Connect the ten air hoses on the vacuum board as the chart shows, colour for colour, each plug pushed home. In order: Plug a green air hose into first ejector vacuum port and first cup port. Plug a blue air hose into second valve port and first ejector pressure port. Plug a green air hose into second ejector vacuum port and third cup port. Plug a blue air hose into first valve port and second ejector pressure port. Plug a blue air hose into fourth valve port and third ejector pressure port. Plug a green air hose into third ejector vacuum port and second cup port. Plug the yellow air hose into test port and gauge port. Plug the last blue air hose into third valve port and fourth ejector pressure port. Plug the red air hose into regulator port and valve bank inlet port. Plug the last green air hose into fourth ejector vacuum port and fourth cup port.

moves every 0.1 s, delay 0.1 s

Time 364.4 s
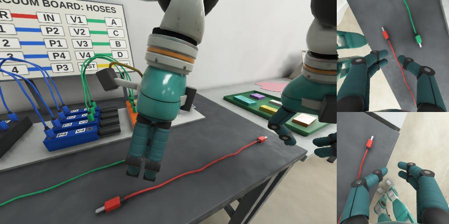C528 R566540293539591515574478436022t500480646i512519646m488520646e612462267 L490542282473595486506516598021t500520645i512482646m488481647e436457287 E500529

L484507492493499517500
L484508491492500517500
L484509491492500517500
L484511491492499516500
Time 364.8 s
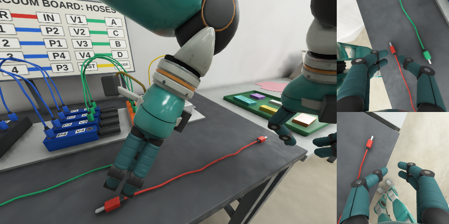C528 R566540293539591515574478436022t500480646i512519646m488520646e612462267 L482546278447581475499529596021t500520645i512482646m488481647e447462287 E500529

L485512492493499515500
L490508495496500510500
hold
hold
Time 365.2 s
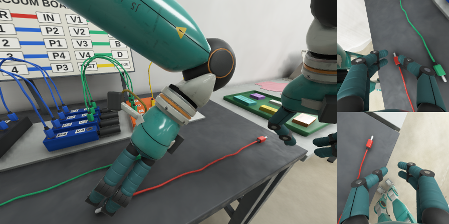C528 R566540293539591515574478436022t500480646i512519646m488520646e612462267 L477549276436571469494535593021t500520645i512482646m488481647e451468287 E500529

hold
L501511501500501500500
L501520501
L500522501500501500500
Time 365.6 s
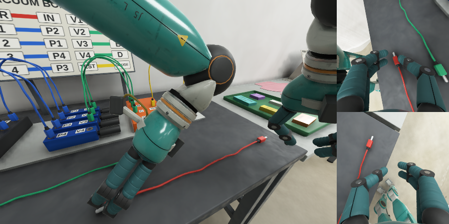C528 R566540293539591515574478436022t500480646i512519646m488520646e612462267 L477553276436571470495535593021t500520645i512482646m488481647e452471287 E500529

L500517501t500496500i500504500m500506499
L500510500
L500505500t500496500i500505500m500506499
L500504499t500497501i500505500m500505500
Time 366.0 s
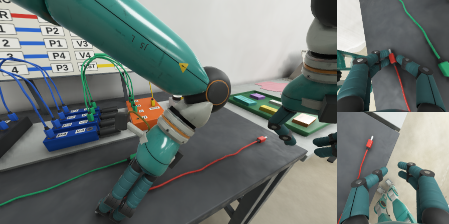C528 R566540293539591515574478436022t500480646i512519646m488520646e612462267 L477557277436571470495535594012t500515644i512485646m488486646e453474286 E500529

L500504499t500497501i500505500m500504500
Lt500503501i500505500m500499500
Li500505500
Li500505500
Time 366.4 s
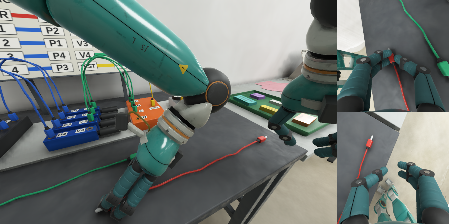C528 R566540293539591515574478437022t500480646i512519646m488520646e612462267 L477558277436571471495535594006t500512644i512490647m488486647e454474286 E500529

Li500505500m500501500
Lt500491497i500508496m500510496
Lt500479490i500516491m500519492
L500503499t500471482i500524485m500525487
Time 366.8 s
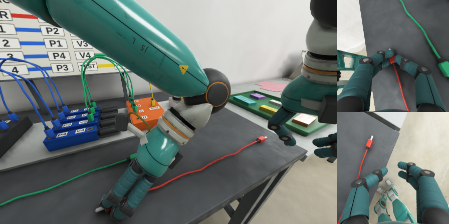C528 R566540293539591515574478437022t500480646i512519646m488520646e612462267 L477558276435570470495535594003t500511644i512494646m488488646e454474286 E500529

Lt500473483i500521488
Lt500476485m500527486
R500501503501500499500 L500499499500500499500m500528486
R500503510502500496500 L500492501502500496500
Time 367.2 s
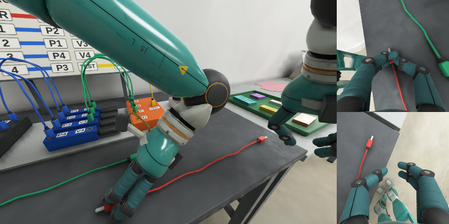C528 R567540293540591515574478436022t500480646i512519646m488520646e612462267 L477558276436571470495535594000t500507642i512504641m488487646e454474286 E500529

R500504517503500493500 L500485504504500492500t500478486i500512493m500527486
R500504522504500492500 L500485506506500487500t500483491i500508496m500523489
R500505524504500492500 L500489507506500485500t500488495i500504499m500519492
R501505524504501491500 L501490508507500484500t500493498i500501500m500515494
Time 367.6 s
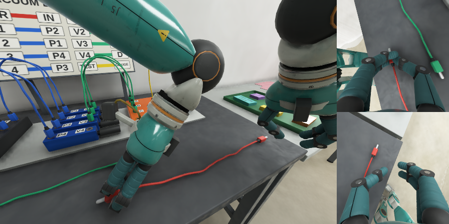C528 R567541301548586519572474435022t500480646i512519646m488520646e607464271 L478553278447581475500529596000t500508642i512503642m488487646e447468287 E500529

R500505523504500491500 L501491508507500483500t500492497
R500506523504500491500e479504513 L500491507507500483500t500490496
R500508524504500491500 L500492507507500484500t500489495i500503499m500516494
R500512525504500491500 L500491508507500484500t500490495m500515494
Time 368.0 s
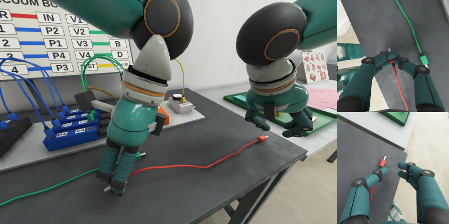C528 R567544313561576523567467433022t500480646i512519646m488520646e596467278 L479549282471595486507517598000t500509644i512502643m488487647e429459286 E500529

R501514521504500492500 L501491507506500486500m500516494
R500509511 L500495503503500492500t500490495
L500499500
hold
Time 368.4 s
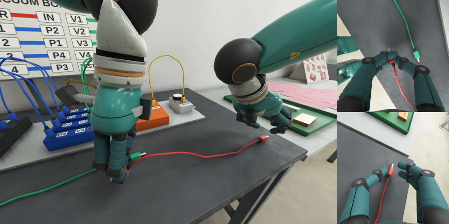C528 R568547318566571526564465432022t500480646i512519646m488520646e591470280 L479547284484598491508510599000t500509644i512502643m488487647e421457285 E500529

hold
hold
R502510500500498500500
R504520499500497500500
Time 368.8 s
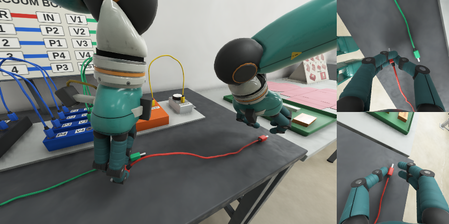C528 R568548319566571527565465432022t500480646i512519646m488520646e591471280 L479547284484598491508511599000t500509644i512502643m488487647e421457285 E500529

R504522499
R501517500500499500500t500504500i500496500m500496500
R500510500500499500500t500505500m500495500
R500505499t500505500i500496500
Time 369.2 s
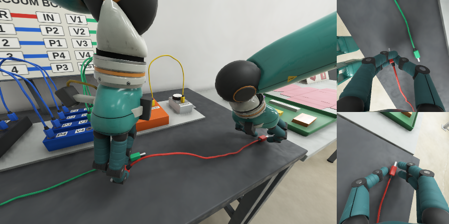C528 R569555319565570528566465434016t500484645i512516646m488517646e590475280 L479547284484598491508511599000t500509644i512502643m488487647e421457285 E500529

R501504499t500504500i500495500m500495500
R501504499t500504500m500495500
Rt500503501i500495500m500495500
Rt500498501i500495500m500500499
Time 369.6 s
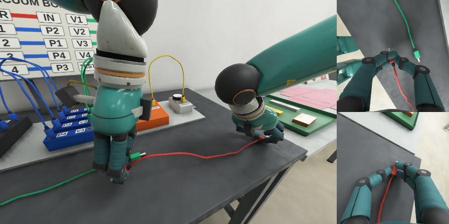C528 R569556319565570529566465434006t500489645i512511646m488514647e590476280 L479547284484598491508511599000t500509644i512502643m488487647e421457285 E500529

Ri500495500m500500499
Ri500495500
Rt500504498i500497498m500495498 Lt500490496m500517493
Rt500517492i500488494m500485494
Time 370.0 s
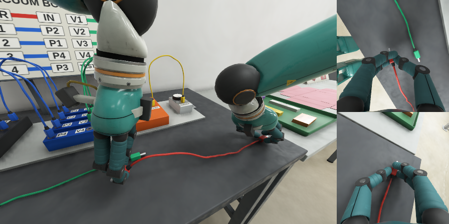C528 R569556319565570529566465434004t500489644i512507646m488514646e590476280 L479547284484598491508511599000t500509644i512502643m488487647e421458285 E500529

Rt500527484i500480488m500476489
R500502499t500529481i500478487m500474487
Rt500525483i500484490m500472486
Rt500524485i500486492
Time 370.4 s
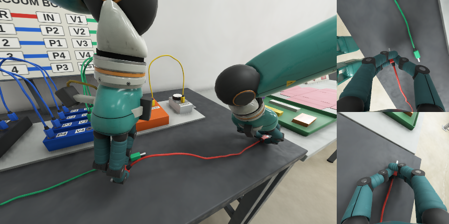C528 R569556319565570528566465434000t500494642i512498642m488515647e590476280 L479547284484598491508511599000t500509644i512502643m488487647e421457285 E500529

R500495499499500503500m500471485
R499486499497500506500
R496479500495500510500t500520488i500489494m500473487 L500499501
R494479499493502514500t500515493i500493497m500478490 L499498501
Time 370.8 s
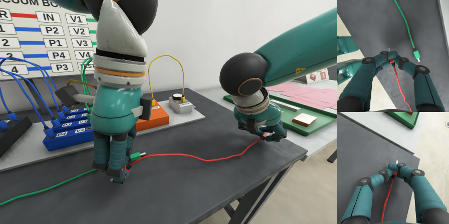C528 R568552318559577525569468435000t500494642i512498642m488515647e594472278 L479547284484598491508511599000t500509644i512502643m488487647e421457285 E500529

R490479498493505515500t500509496i500497499m500482493 L495494503501499498500
R485477498494508515500t500508497i500499499m500484493 L492489506501498497500e486489494
R480476498495511513500 L488484509501497496500
R478476499496513511500t500510496i500497499 L486481510501497496500
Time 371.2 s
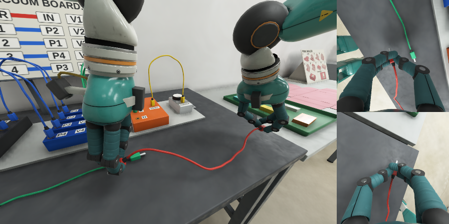C528 R562544317544589514569476432000t500493644i512499643m488514647e599467276 L477543286487599492507509599000t500509644i512502643m488487647e418455283 E500529

R477477498496515511500 L485479511502497496500
R477476498497515511500 L485478511502497496500
R478476497498515511500 L485479511502497495500
R477476497498515510500 L485479511502497495500
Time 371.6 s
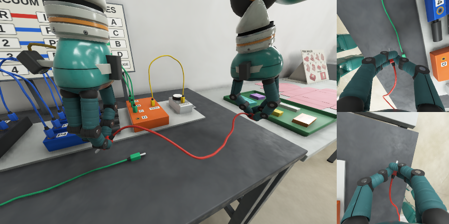C528 R551532316529596501554485417000t500493644i512499643m488514647e597463277 L470533292495600494502506600000t500509644i512502643m488487647e405449277 E500529

R477476498499515510500 L485479512502497496500
R477477498500515511500 L485479512502497496500
R478478498500515511500 L485480512502497495500
R478479499501515511500 L486480511502497495500
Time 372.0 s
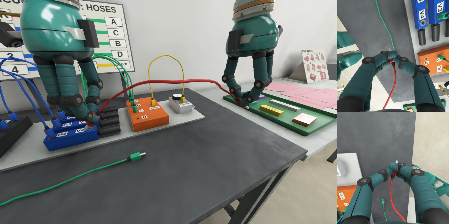C528 R542524315515599496539491408000t500493644i512499643m488514647e597461277 L464525296501600497498503600000t500509644i512502643m488487647e398446272 E500529

R477479500502515511500 L486480511503497496500
R478479501502515510500 L486481511503497496500
R478479501502515510500 L486481512502497496500
R477480501503515511500e501491498 L486481512502497496500
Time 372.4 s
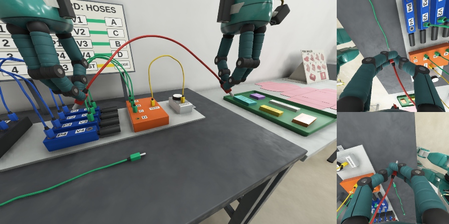C528 R531513315496600498515499401000t500493644i512499643m488514647e597458277 L458516302509600502493499600000t500509644i512502643m488488647e389443264 E500529

R477480500504515510500 L486481512503497496500
R478480500504515510500 L486481511503497496500
R477480500505515510500 L486482511502497495500
R477481500505515509500i500496498m500483493 L486482512503496496500
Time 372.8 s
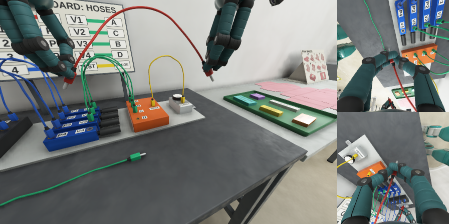C528 R522506315483598506495505400000t500493644i512499643m488514647e597455276 L453509306514599505489496599000t500509644i512502643m488488647e385442260 E500529

R484486500504510506500 L490487508502497497500
R493494500502504503500 L496494503
hold
hold
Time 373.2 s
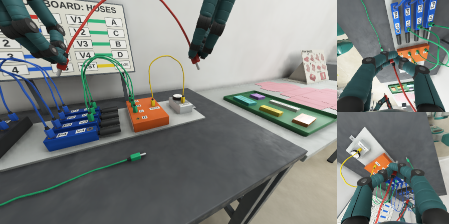C528 R516501315477596514483510402000t500492644i512499643m488514647e597453276 L450504309518598508486495599000t500509644i512502643m488488647e382441256 E500529

hold
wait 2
B500501501
B499504505
B498509513
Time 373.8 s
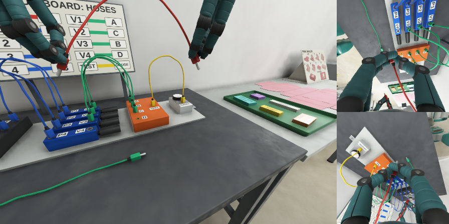C528 R516501315477596514483510402000t500492644i512499643m488514647e597453276 L450504309517598508486495599000t500509644i512502643m488488647e382441256 E500529

B497516523
B496522532
B495526539
B494530544
